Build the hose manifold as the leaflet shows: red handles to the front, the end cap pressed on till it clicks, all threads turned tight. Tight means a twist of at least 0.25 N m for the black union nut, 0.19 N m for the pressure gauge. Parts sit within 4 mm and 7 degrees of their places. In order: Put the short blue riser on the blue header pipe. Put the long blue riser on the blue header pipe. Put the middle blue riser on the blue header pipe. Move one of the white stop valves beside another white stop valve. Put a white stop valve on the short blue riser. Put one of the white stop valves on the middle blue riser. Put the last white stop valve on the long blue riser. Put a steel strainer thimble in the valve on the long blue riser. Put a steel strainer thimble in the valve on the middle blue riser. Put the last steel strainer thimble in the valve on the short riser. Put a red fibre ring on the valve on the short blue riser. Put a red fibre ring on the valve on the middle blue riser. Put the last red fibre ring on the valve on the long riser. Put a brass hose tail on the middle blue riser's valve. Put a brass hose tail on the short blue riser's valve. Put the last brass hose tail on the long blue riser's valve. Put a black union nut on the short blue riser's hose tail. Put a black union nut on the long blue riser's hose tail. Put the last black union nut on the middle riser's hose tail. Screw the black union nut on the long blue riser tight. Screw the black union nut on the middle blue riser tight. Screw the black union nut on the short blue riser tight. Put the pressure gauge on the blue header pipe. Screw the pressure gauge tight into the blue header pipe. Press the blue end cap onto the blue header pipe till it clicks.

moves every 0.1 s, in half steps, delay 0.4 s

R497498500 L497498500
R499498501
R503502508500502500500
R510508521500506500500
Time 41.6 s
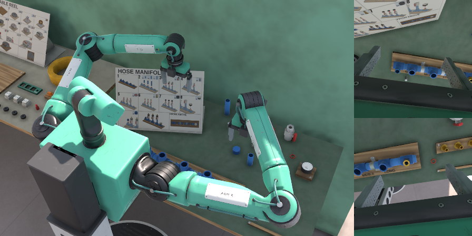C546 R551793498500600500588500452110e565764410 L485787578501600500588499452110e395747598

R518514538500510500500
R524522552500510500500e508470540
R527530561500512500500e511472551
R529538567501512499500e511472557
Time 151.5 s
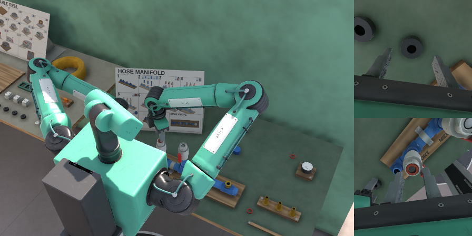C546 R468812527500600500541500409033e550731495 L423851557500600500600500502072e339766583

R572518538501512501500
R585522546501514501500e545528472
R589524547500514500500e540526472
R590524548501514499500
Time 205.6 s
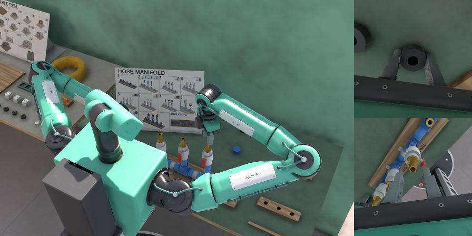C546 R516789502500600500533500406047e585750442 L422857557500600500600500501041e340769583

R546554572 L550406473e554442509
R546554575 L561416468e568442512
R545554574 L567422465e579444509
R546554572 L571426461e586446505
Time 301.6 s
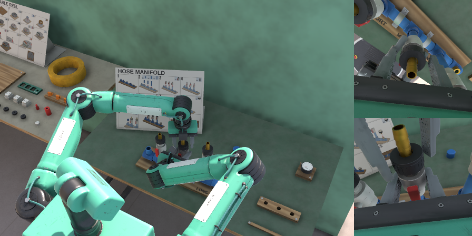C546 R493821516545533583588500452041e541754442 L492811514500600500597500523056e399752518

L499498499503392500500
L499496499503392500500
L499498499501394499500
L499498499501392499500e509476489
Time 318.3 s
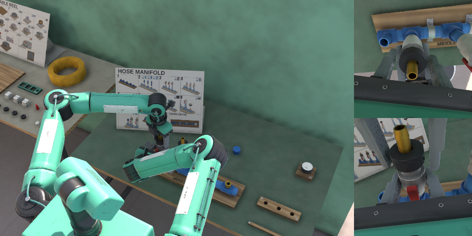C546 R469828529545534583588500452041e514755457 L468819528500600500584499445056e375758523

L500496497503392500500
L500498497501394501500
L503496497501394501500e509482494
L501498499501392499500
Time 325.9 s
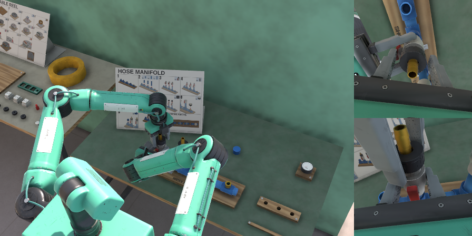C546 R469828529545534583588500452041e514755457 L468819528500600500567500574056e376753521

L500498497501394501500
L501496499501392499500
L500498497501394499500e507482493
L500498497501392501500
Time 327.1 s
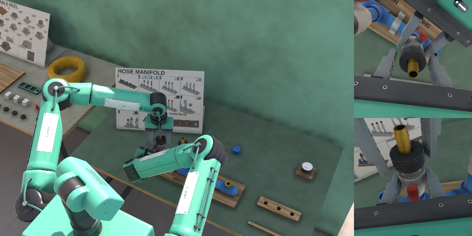C546 R469828529545534583588500452041e514755457 L468818528500600500401500487056e379738516

L500498497501438501500
L500496497500478500500
hold
L500498497500500500481
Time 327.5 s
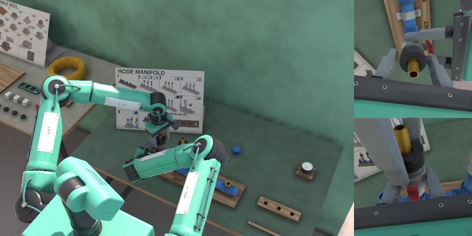C546 R469828529545534583588500452041e514755457 L468819528500600499441500420056e382732513

hold
hold
hold
L500500497500508500494
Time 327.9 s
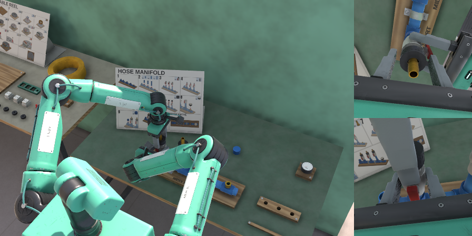C546 R469828529545534583588500452041e514755457 L468818528500600500457500410052e382731512

L500500497500546500500
L500500497500586500500
L501500499499604501500
L503498497497608500500
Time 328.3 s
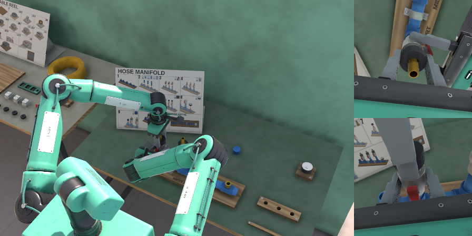C546 R469828529545534583588500452041e514755457 L468818528500600500455500411041e382731512

L501498496497608500500e494528514
L501498496499606499500
L501498496499606499500
L501498496499608499500
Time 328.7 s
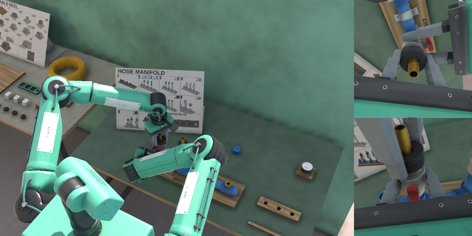C546 R469828529545534582588500452041e514755457 L468818528499600500407499463041e380737516

L501498496499608499500e496526510
L501498496499608499500
L501498496497606500500
L503498497496608499500
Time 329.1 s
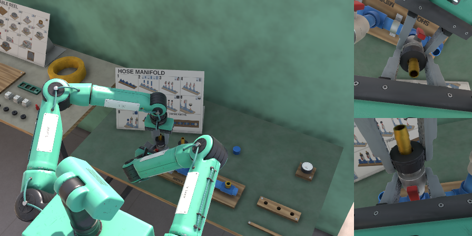C546 R469828529545533583588500452041e513755457 L468818528499600500409499541041e378743518

L503498497496608499500e497524508
L501498496496608499500
L501498496496608499500
L501498496496608499500e496524507
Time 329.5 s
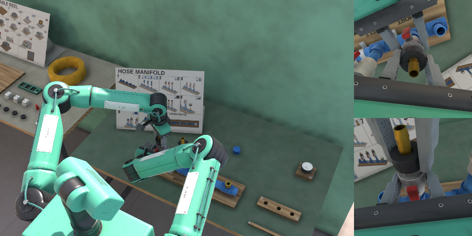C546 R469828529545534582588500452041e513755457 L468818528499600501467499594041e377748520

L501498496496608499500
L501498496497608500500
L500498497497608500500e501516504
L500498497497608500500
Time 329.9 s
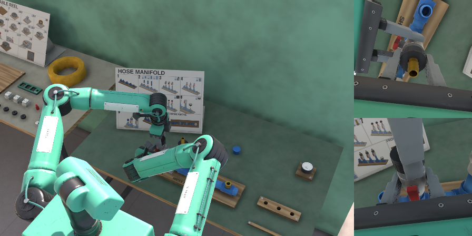C546 R469828529545534582588500452041e514755457 L468819528500600501546499589041e376752521

L500498497499608501500
L503498497499608501500
L503498497497606500500
L503498497497608500500e500514503
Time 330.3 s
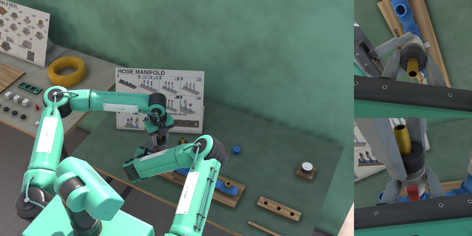C546 R469828529545534582588500452041e514755457 L468819528500600501596499528041e375755522

L503498497499608499500
L503498497499600499500
L503498497499562499500
L503498497497522497500
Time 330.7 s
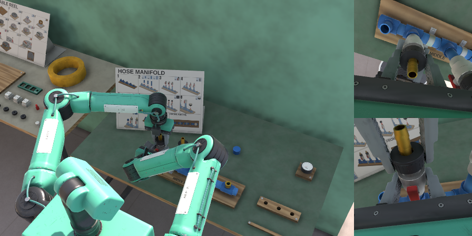C546 R469828529545534582588500452041e514755457 L467819528500600500587500450041e376759523

hold
hold
L504498496500500497515
hold
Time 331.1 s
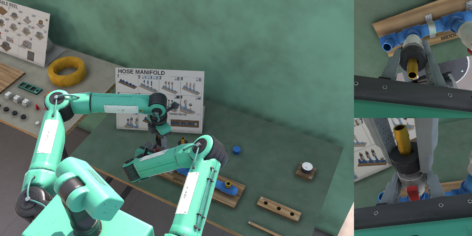C546 R469828529545534582588500452041e514755457 L467819528499600500553501415041e375760523

hold
hold
L500498497500492500500
L500498497500454500500e504492499
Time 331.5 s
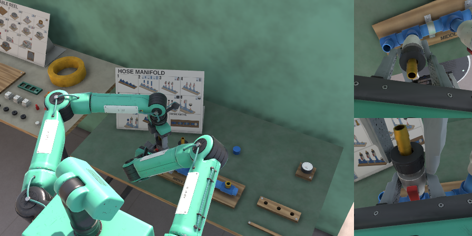C546 R469828529545534583588500452041e514755457 L468819528500600501553501415056e375761523

L500498497500414500500
L500498497500396500500
L501498499500394500500e506488497
L501498499503394500500
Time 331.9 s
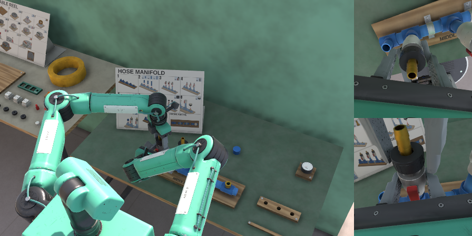C546 R469828529545534583588500452041e514755457 L468819528500600500565500424056e375760523

L500498497503392500500
L500498497500392500500
L500496497500392500500e507484496
L500496497501392501500
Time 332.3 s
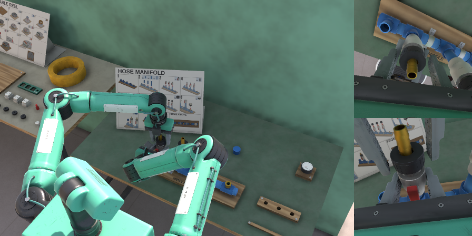C546 R469828529545534583588500452041e514755457 L468819528500600500600500492056e375757523

L501498496503394500500
L503498497503392500500e507484496
L501498499500392500500
L501498499501392499500
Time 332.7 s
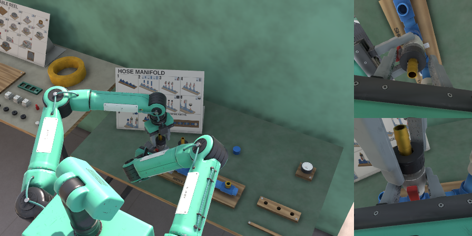C546 R469828529545534583588500452041e514755457 L467819528500600500574500567056e376753522

L500498497503392500500e507482493
L500498497501394501500
L500498497501394501500
L500498497501394501500e507478493
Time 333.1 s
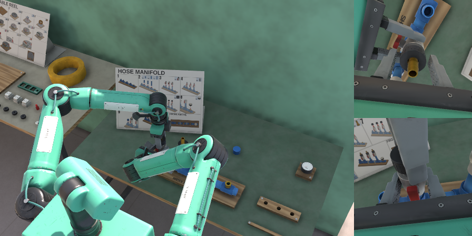C546 R469828529545534583588500452041e514755457 L468819528500600500502500600056e376750521

L500496497501392499500
L501496499503392500500
L500498497501392501500e513478490
L503498497500394500500
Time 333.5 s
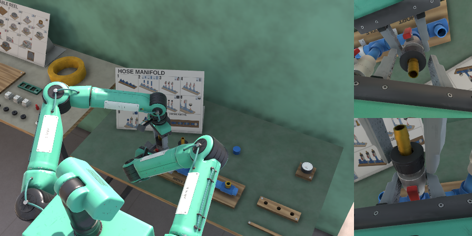C546 R469828529545534583588500452041e514755457 L468819528499600500429500570056e378745519

L500498497503394500500
L500498497503392500500
L500498497500394500500e514474486
L501498499500392500500
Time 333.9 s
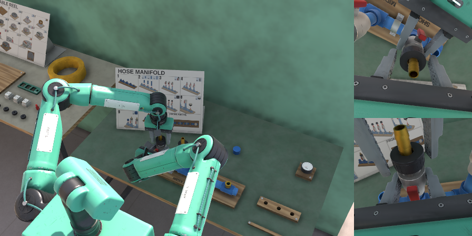C546 R469828529545534583588500452041e514755457 L468818528500600499400500497056e379740517

L501496499501400501500
L500498497501438501500
L500498497500478500500
hold
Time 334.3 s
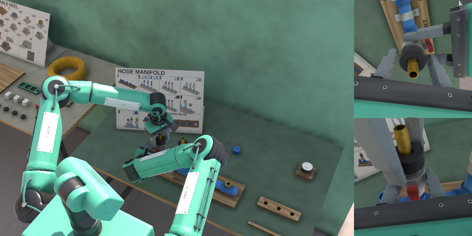C546 R469828529545534583588500452041e514755457 L468818528501600499433500426056e381734514

L500498497500500500481
hold
hold
hold
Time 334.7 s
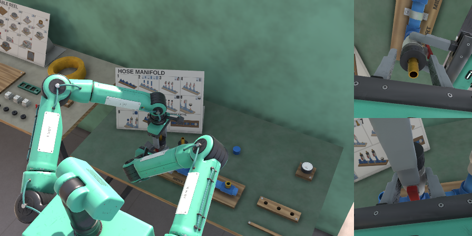C546 R469828529545534583588500452041e514755457 L468818528500600499457500410056e382732512

L501498499500508500500
L501498499500546500493
L503498497500586500504
L501498496500604500500
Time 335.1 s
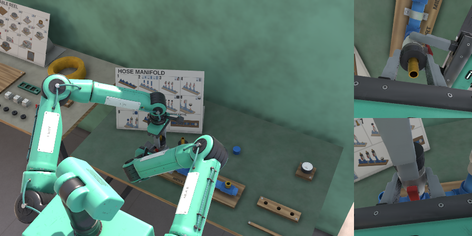C546 R469828529545534583588500452041e514755457 L468818528500600499457500410042e382732512

L501498496499606499500
L501498496499608499500e494528514
L501498496499610499500
L501498496499608499500
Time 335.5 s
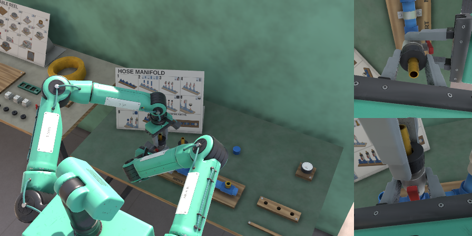C546 R469828529545534582588500452041e514755457 L468818528500600500417500444042e380736515

L501498496499608499500
L503498497499606499500
L503498497497606500500e497524508
L501498496497608500500
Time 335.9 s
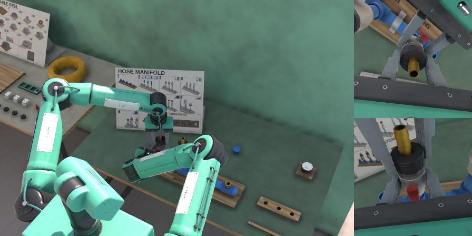C546 R469828529545533583588500452041e513755457 L468818528499600500403499522042e378742518

L501498496497608497500
L501498496497608497500e494524508
L500498497496606499500
L501498496497606500500
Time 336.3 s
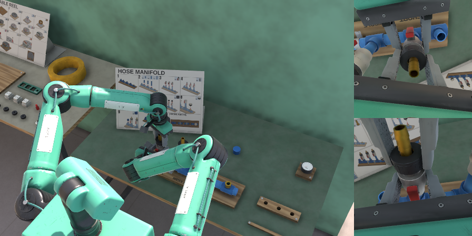C546 R469828529545534582588500452041e513755457 L468818528499600501449499586041e378746519

L501498496497608500500
L500498497496608501500e503520506
L500498497496608501500
L501498496497610500500
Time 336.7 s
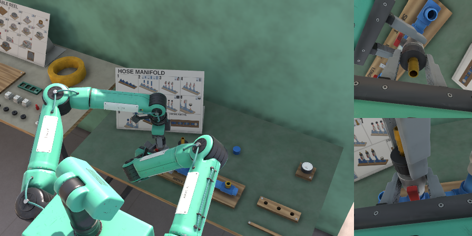C546 R469828529545534582588500452041e514755457 L468819528500600501526499596041e376751521

L501498496497608500500e501516504
L500498497499608501500
L501498499500606500500
L501498499499606499500
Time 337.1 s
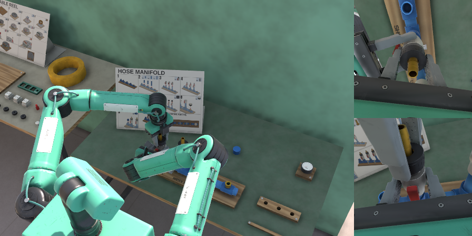C546 R469828529545534582588500452041e514755457 L468819528500600500588499547041e375755522

L503498497499608499500e503514503
L503498497499608499500
L503498497499600499500
L503498497499562499500
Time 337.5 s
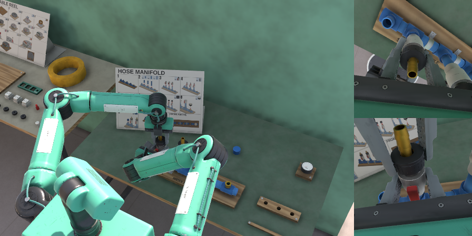C546 R469828529545534582588500452041e514755457 L467819528500600500595500469041e375758523

L503498497499524499500
hold
hold
L503498497499500499515
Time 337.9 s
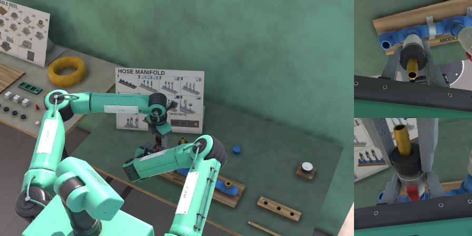C546 R469828529545534582588500452041e514755457 L467819528499600501555501417041e375760523

hold
hold
L501498496499498499500
L501498496499492499500
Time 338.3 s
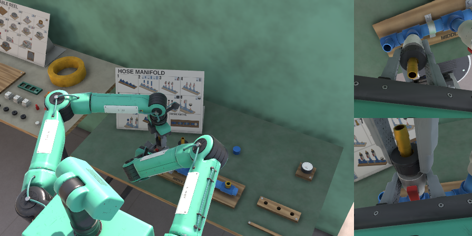C546 R469828529545534582588500452041e514755457 L467819528499600501553501415043e376761523

L500498497501454499500
L500498497503414500500e503488497
L500498497501396501500
L501498496500392500500
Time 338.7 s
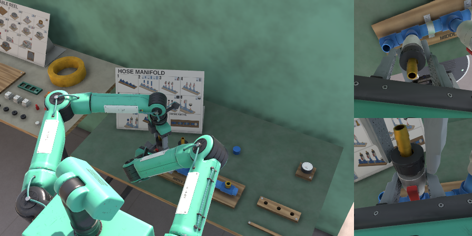C546 R469828529545534583588500452041e514755457 L468819528500600500555500416056e375761523

L501498499501392499500e503486497
L500498500503392500500
L500496497501394501500
L501498496500394500500e504484496
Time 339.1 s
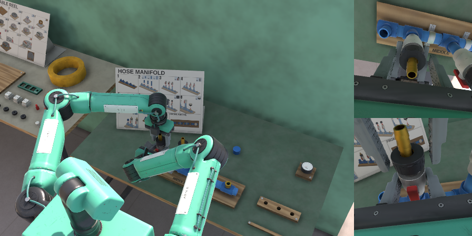C546 R469828529545534583588500452041e514755457 L468819528500600500596500473056e375758523

L501498499501392499500
L500498497503392500500
L501498496501394501500
L500498497500394500500e507484496
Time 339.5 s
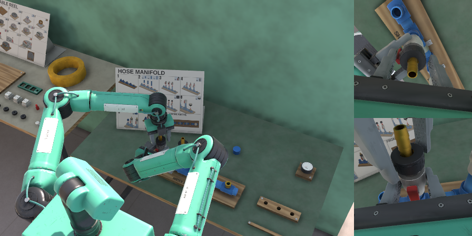C546 R469828529545534583588500452041e514755457 L468819528500600500586500551056e376754522

L501498499501394499500
L500496497503392500500
L500498497501394501500
L501498499501392501500e509480492
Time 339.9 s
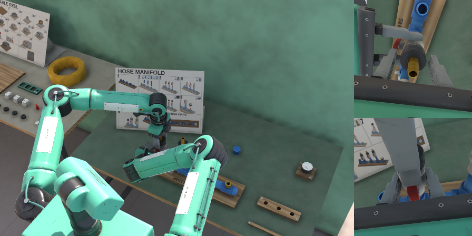C546 R469828529545534583588500452041e514755457 L468819528500600500523500597056e376751521

L501498499503392500500
L500496497503394500500
L501498496500394500500
L500498497500392500500e511478492
